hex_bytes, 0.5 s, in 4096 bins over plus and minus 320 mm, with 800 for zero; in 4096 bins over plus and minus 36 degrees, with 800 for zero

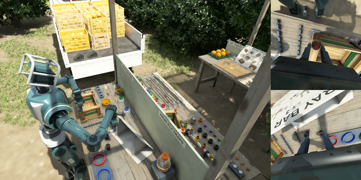R -174 1083 914, 0 100 -1, 41 -1 -91, 44. L -513 1140 1188, 0 100 0, -41 -1 91, 32. Base. Camera 1297, 0 61 79, 100 0 0

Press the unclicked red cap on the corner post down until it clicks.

8008008008008008009A080F8027B780D81B800B5B800800800
